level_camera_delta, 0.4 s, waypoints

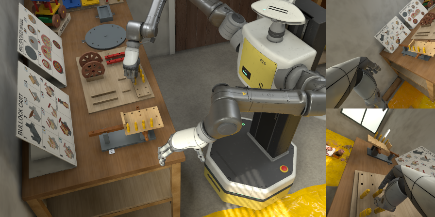R -176 1116 1211, -1 100 -5, -26 -5 -96, 12, tips 15 30 134, 16 70 135, 7 47 80, -11 43 71. L 33 880 592, 0 100 0, 100 0 -5, 104, tips 9 10 133, 25 -112 135, 7 -113 135, -11 -113 131. Base. Camera 1174, -3 74 67, 100 3 0

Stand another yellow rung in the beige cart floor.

R500500498500500500500t500500500i500499500m500500500r500500500 L500500499500500500500 B500500500
